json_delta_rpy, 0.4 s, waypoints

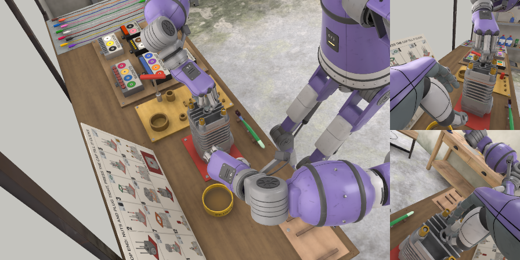R 465 1 234, -5 6 -100, -34 94 7, 14, tips 15 32 124, 24 61 126, 6 59 125, -10 43 55. L 488 178 213, -40 -48 -78, -64 76 -13, 49, tips 15 -15 124, 24 -78 126, 6 -79 125, -10 -41 66. Base. Camera 678 537 891, -18 -57 -80, -89 43 -11

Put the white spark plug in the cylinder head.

{"right": {"position": {"x": -0.3, "y": 0.2, "z": -4.2}, "rotation": {"roll": -0.2, "pitch": 0.2, "yaw": 0.0}, "grip": 0.01, "thumb": {"thumb_x": 2.9, "thumb_y": 11.4, "thumb_z": -3.6}, "index": {"index_x": -2.0, "index_y": -10.1, "index_z": -3.1}, "middle": {"middle_x": 0.0, "middle_y": -2.7, "middle_z": -1.1}, "ring": {"ring_x": 0.0, "ring_y": -0.2, "ring_z": 0.4}}, "left": {"position": {"x": -0.2, "y": 0.1, "z": 0.2}, "thumb": {"thumb_x": 0.0, "thumb_y": 0.6, "thumb_z": 0.0}, "middle": {"middle_x": 0.0, "middle_y": 0.0, "middle_z": 0.1}, "ring": {"ring_x": 0.0, "ring_y": -0.2, "ring_z": -0.6}}, "base": {"forward": -0.2, "left": -0.1, "turn_left": 0.0}}
